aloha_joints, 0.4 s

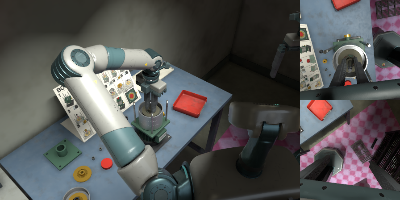R joints 147 55 -114 108 -53 104 -130, 455 -345 418, 1 0 -100, 0 -100 0, 128. L joints 136 32 -133 114 -59 64 10, 534 194 219, 1 0 -100, -76 -65 0, 23. Torso joints 618. Base. Camera -313 318 1088, 71 -10 -69, -14 -99 0
[2.367, 0.563, -2.328, 1.986, -1.028, 1.122, 0.183, 0.18, 2.571, 0.965, -1.985, 1.877, -0.932, 1.821, -2.265, 1.00, 0.618, 0.000, 0.000, 0.000]

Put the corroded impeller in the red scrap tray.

[2.380, 0.591, -2.249, 1.953, -1.000, 1.224, 0.174, 0.00, 2.572, 0.966, -1.985, 1.877, -0.931, 1.822, -2.265, 1.00, 0.618, 0.000, 0.000, 0.000]
